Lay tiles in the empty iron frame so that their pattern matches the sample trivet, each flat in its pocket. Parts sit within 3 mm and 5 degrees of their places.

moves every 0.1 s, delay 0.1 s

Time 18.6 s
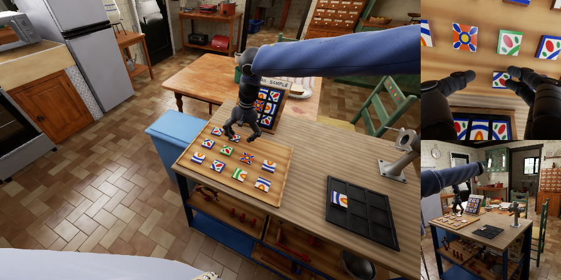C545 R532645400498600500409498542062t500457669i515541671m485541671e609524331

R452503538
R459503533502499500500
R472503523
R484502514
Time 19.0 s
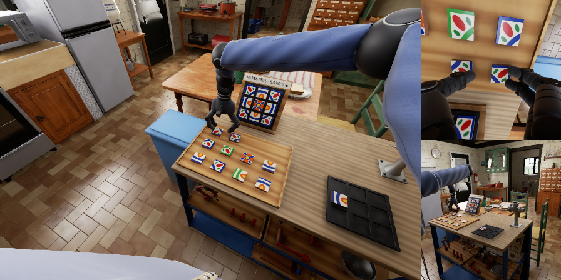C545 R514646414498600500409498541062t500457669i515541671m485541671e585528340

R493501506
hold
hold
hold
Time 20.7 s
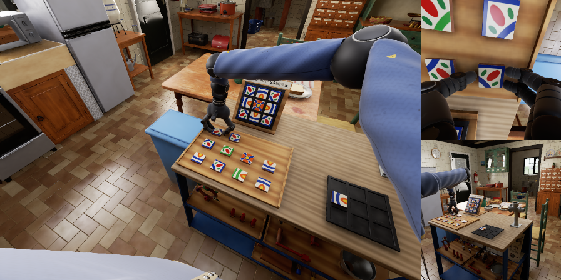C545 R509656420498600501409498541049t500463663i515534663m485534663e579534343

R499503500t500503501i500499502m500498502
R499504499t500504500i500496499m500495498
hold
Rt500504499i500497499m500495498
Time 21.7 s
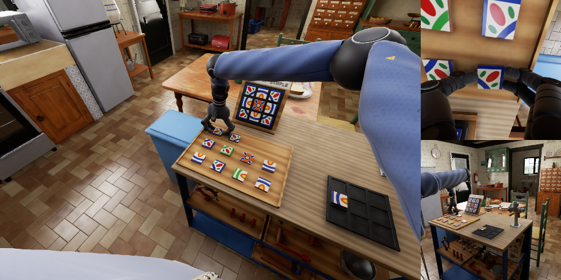C545 R509656420498600501409498541048t500464663i515535665m485534665e580535343

R513476485i500497498m500495497
R525477474e536483488
R535481464500501500500e548483483
R543488455e558488478
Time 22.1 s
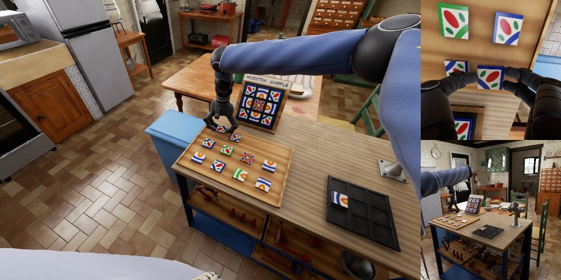C545 R514648414498600502409497541048t500464663i515534664m485534663e589528339

R546493451t500505497e560493475
R548497449e559495472
R549498449498501500500e558497469
R548500449e556500467
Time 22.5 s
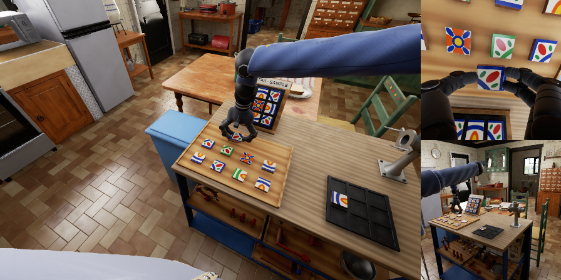C545 R533645394498600503409497542048t500464662i515534664m485534663e615523328

R548500449t500505498m500495497e554499464
R548499449499501500500e553498460
R548499449e550499458
R548499449e548498455
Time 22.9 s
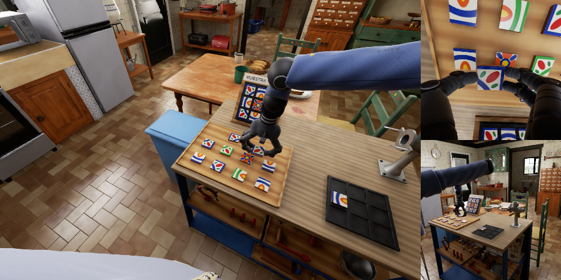C545 R554645372497600503410496543048t500464661i515534664m485534662e638522312

R548500449498501499500e546499453
R548499449e546502449
R548499449e543502446
R549499449e541500441
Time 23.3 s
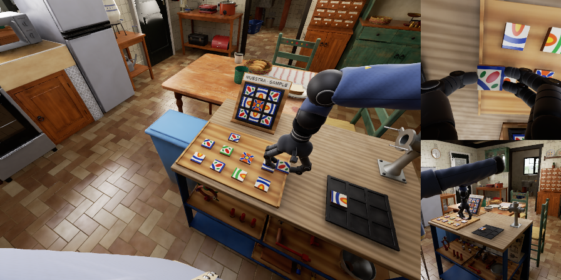C545 R574645351497600502410497544048t500464661i515534664m485534662e658521292

R548500449499501500500e539503437
R547503450e537509435
R546506451499501499500e533511435
R543510454e527513439
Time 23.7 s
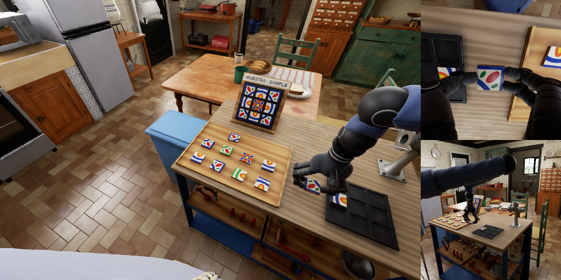C545 R594645329497600502411496545048t500464661i515534664m485534662e675522265

R536511461e522513445
R526510472e515511459
R515508483e508509476
R506504493e505505488
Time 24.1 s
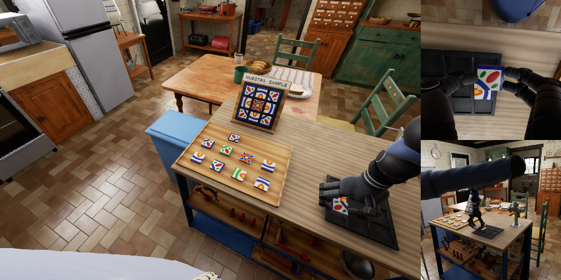C545 R610650313497600502411497545048t500464661i515534664m485534662e684527242

hold
R499499500
hold
hold
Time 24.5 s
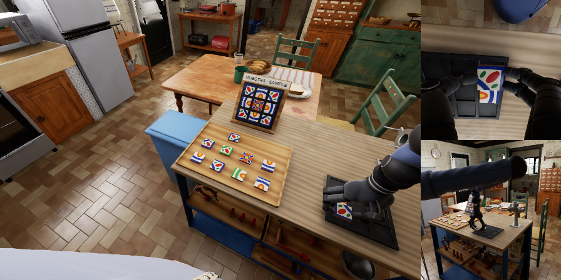C545 R612652311498600501411497545048t500464661i515534664m485534662e685528240

hold
R498498500
R497498501
R498498501
hold
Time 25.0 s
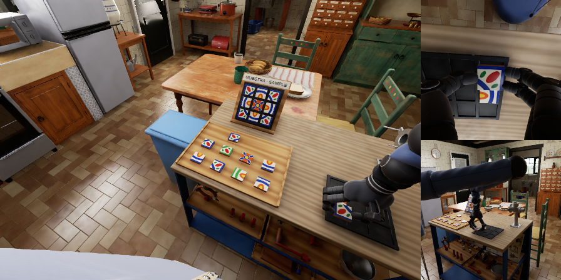C545 R611652311498600501411498545048t500464661i515534664m485534662e685528240

hold
hold
R499503500500501500500
R499509500
R499511500500501500500
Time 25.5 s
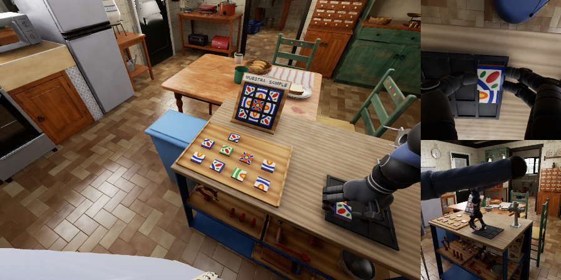C545 R612652311498600501411498546048t500464661i515534664m485534662e685528241

R498510499t500503499
Rt500501500i500499500m500498500
R499499500t500499501i500501501m500501501
R499497500t500498503i500503504m500502504
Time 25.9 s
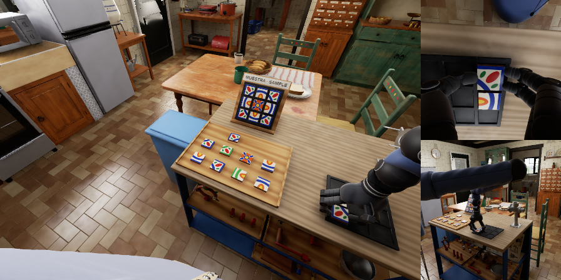C545 R611657311498600501412498547048t500463661i515534664m485534662e685531242

Rt500498505i500504506m500504506
Rt500496507i500503507m500504507
Rt500497505i500505507
Rt500494504i500506506
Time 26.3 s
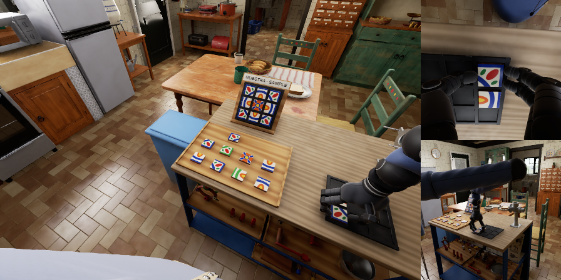C545 R612655311498600501412497547051t500463665i515535668m485538668e685531241

R499502499t500495501i500508504
R499496499t500496499i500509504
R498490500t500498498i500510504
R492484504500497500500t500501500i500507502e496489505
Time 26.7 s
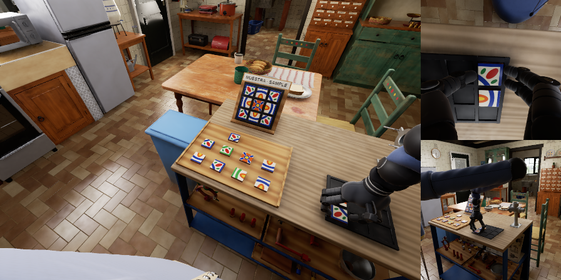C545 R612654311497600501412497547057t500459667i515538673m485540671e685530241

R483480510500494500500t500499502i500500497m500501500
R471481520500490499500t500498503i500498496
R460485528500485499500t500498502
R451490536500482500500m500501500e474488559
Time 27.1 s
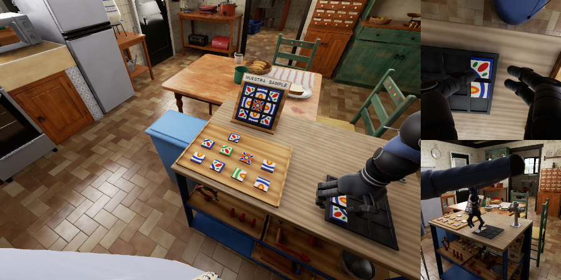C545 R605648316498600501408497539060t500458668i515542672m485540671e682525249

R446494538500480500500m500501500e469490563
R444496540500479500500e465494564
R445498539500479501500e464498559
R445499539500479501500e461498556
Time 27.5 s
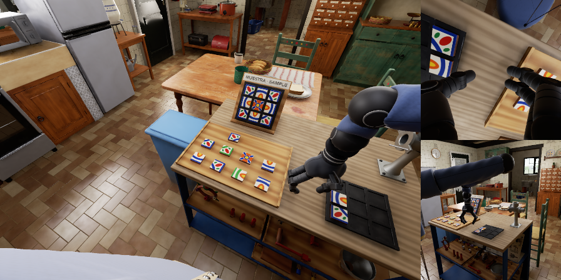C545 R584645332498600500401498511062t500457669i515541671m485541670e668520277

R445499539501479501500e459499552
R445499539501480500500e456500550
R445498539501480500500e454500547
R445498539501479500500e452500544
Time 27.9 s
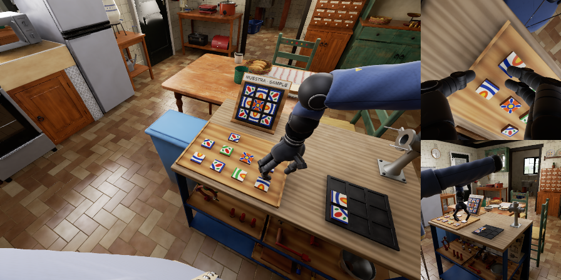C545 R561645349498600499402498480062t500457669i515541671m485541670e649518301

R445499539500479501500e450501541
R445499539500479501500e449501538
R445499539501479500500e447501535
R445499539502479500500e445500532
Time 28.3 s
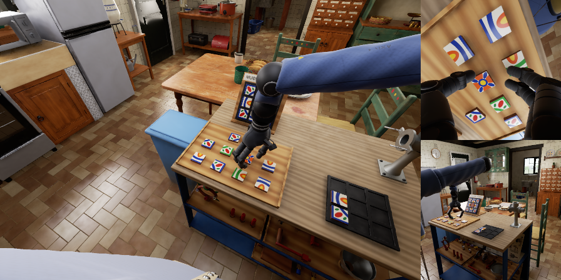C545 R539645366498600497413497451062t500457669i515541671m485541670e627517319

R445499539501480500500e443499529
R445499540501480500500e440500527
R446502539501480500500e440503524
R451504535501481500500e445504519
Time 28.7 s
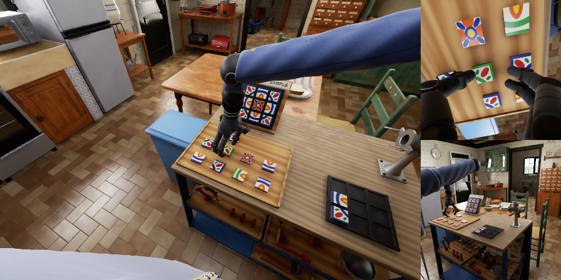C545 R516645383499600497432497426062t500457669i515541671m485541670e601517333

R458504529501484501500e451505515
R470503521501489501500
R483502513502493500500
R493501505
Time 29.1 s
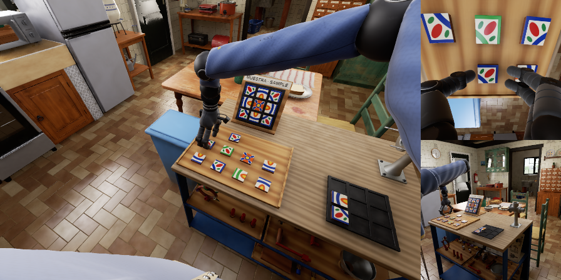C545 R498647396499600496452496413062t500457669i515541671m485541670e580518339

hold
hold
hold
hold
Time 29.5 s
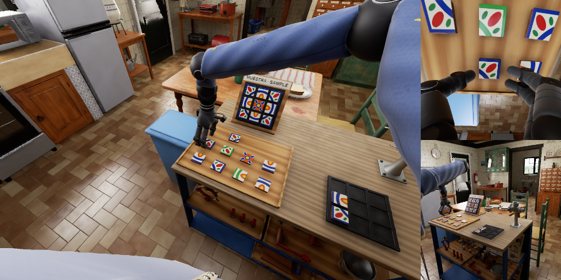C545 R496647398499600498454498411062t500457669i515541671m485541670e578518340

hold
R500499499
R501499498
hold
hold
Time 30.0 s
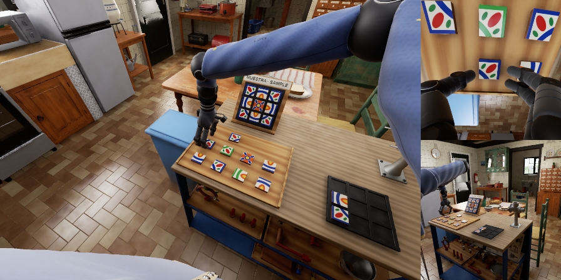C545 R497648398499600498454498411062t500457669i515541671m485541670e578518340

hold
R501509499
R503518499
R503521499
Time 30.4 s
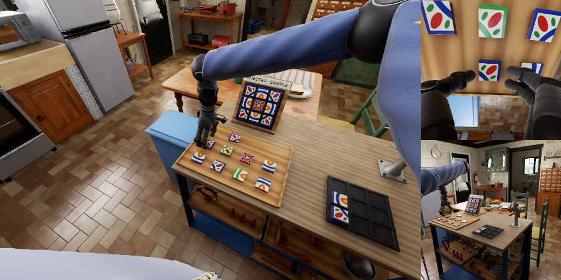C545 R497650397499600498454498411062t500457669i515541671m485541670e578519340

R501516500t500502497i500496494m500496494
R499510499500500500500t500509491i500489490m500489490
R499507498t500508496i500500501m500499500
R499506499t500504499i500500502m500500502
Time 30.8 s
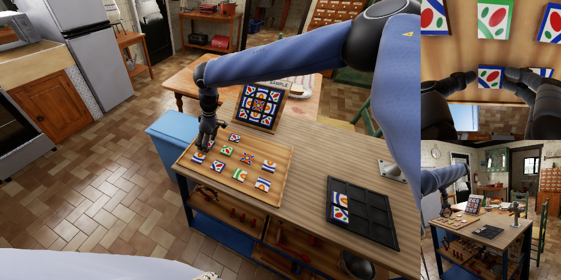C545 R498656398499600498454498411049t500462664i515534664m485534663e578524341

R499504499t500503501i500499502m500499502
R499505498t500503500i500495498m500495498
Rt500504500i500496499m500496499
Rt500504499i500497499m500497499
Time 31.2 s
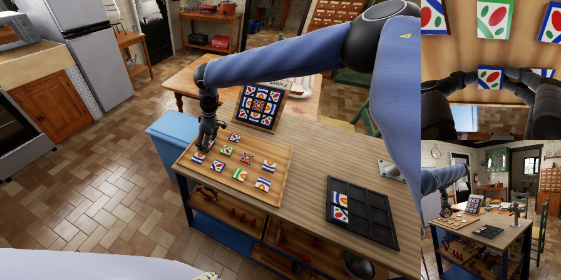C545 R498657398499600498454498411049t500464663i515535666m485535666e578524342

Rt500505499i500497499m500497499
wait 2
R499496499
R500488498t500505498i500497498m500497498
R506480494
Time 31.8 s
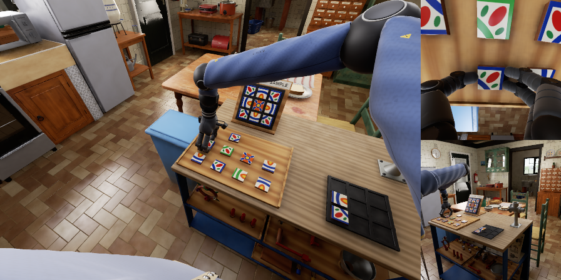C545 R498656398499600498454497411048t500464663i515535665m485535665e578524341

R515476488
R528478479e534481487
R540482471e544482483
R550487465e553486479
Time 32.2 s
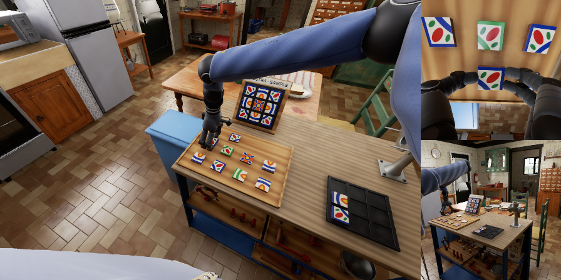C545 R504648393499600498454498411048t500465662i515535664m485535664e587517337

R554493462e557491476
R557496461e558493473
R556499460e556495471
R556499460e555495468
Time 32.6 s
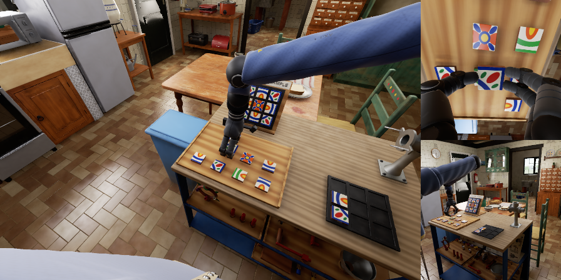C545 R526645377499600499454498411048t500465662i515535664m485535664e610512327

R555499460e554496465
R556499461e550496463
R555499461e549497460
R555499461e549498457
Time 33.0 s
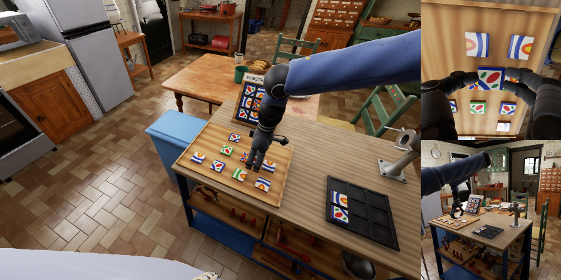C545 R550645360498600499454498411048t500465662i515535664m485535664e633509312

R555499460e547499454
R555499461e545499451
R555499461e543500447
R554499461e541501444
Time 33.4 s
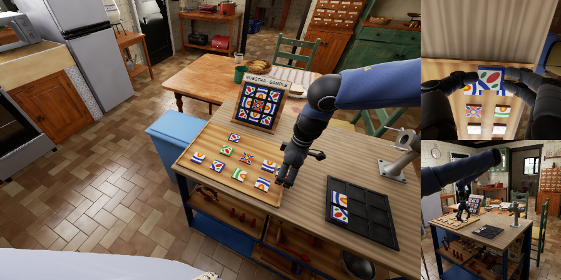C545 R574645343498600498454498411048t500465662i515535664m485535664e654508292

R554499460e539503441
R555498461e537504438
R555498461e534506435
R555498460e531507432
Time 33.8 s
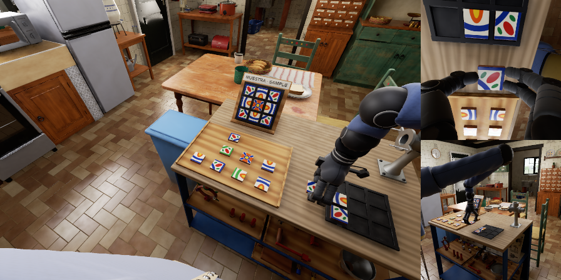C545 R597645327498600498454498411048t500465662i515535664m485535664e670508266

R555499460e527510431
R554502461e523513431
R554506462e520517431
R549509466e515519439
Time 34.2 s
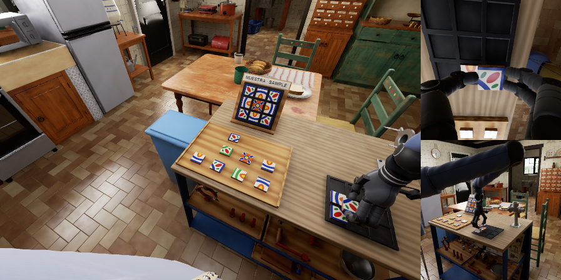C545 R620646310498600498454497411048t500465662i515535664m485535664e682512236

R542511470
R529510479e508523465
R517508488t500505498e507524477
R508504495e504516489
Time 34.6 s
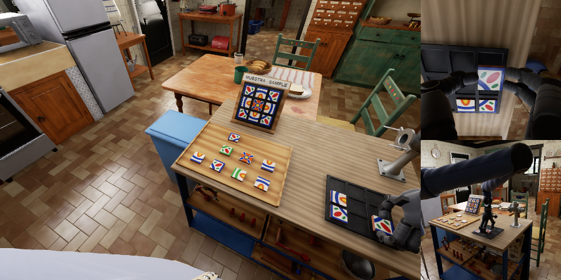C545 R638650298498600498454497411048t500465662i515535664m485535664e687521213

Re501506497
hold
hold
hold
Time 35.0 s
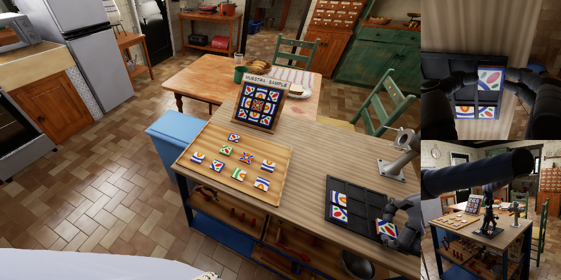C545 R640652296499600498454497411048t500465661i515535664m485535664e688525211

hold
R499498500
hold
R498498501
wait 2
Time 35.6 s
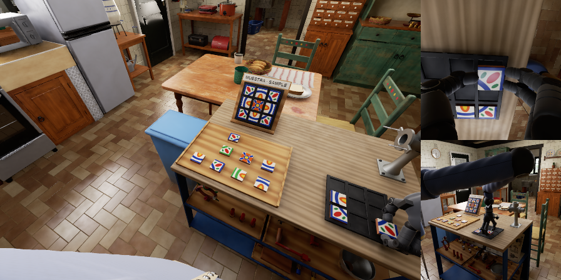C545 R640652296499600498454497411048t500465661i515535664m485535664e688524211

hold
R501503499
R502509500
R501511500
R500509500t500504498i500497499m500497499
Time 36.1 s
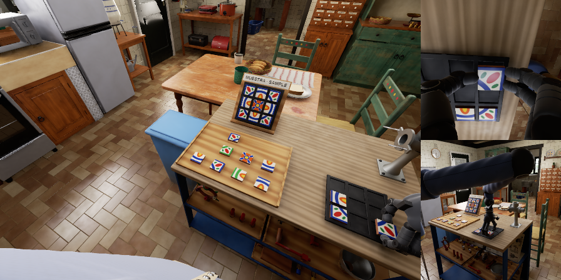C545 R641654296499600498454497411048t500465661i515535664m485535664e688525211

Rt500501500i500499500m500499500
Rt500499501i500501501m500501501
R498497500t500498504i500502504m500502504
Rt500498505i500501505m500501505
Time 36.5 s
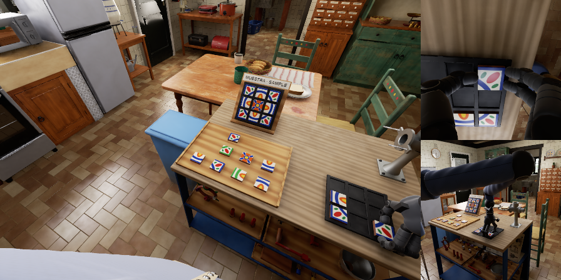C545 R641656296499600498454497411050t500464662i515536665m485536665e688527212

Rt500497506i500501505m500501505
Rt500495505i500504505m500504505
Ri500505504m500505504
R499501499t500495502i500505504m500506504
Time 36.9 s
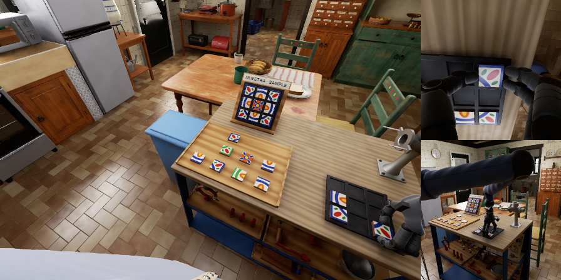C545 R642655297499600498454498411050t500464667i515537670m485537670e689526212

R499496499t500496500i500505503
R498489500t500497498i500505502m500505502
R492483504t500500499i500503500
R484480511t500499502i500500498m500499498
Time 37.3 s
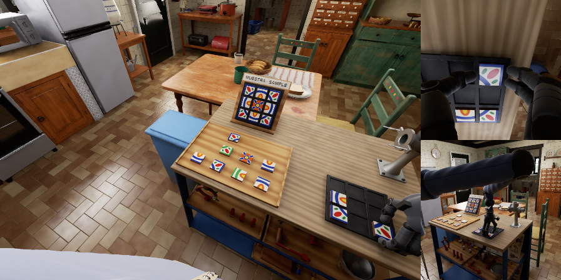C545 R641653297498600498454497411060t500460668i515542673m485542673e688526211

R472482522t500498502e494484533
R461485532i500499498m500499498e491480549
R454490539e487484561
R449494542e484489566
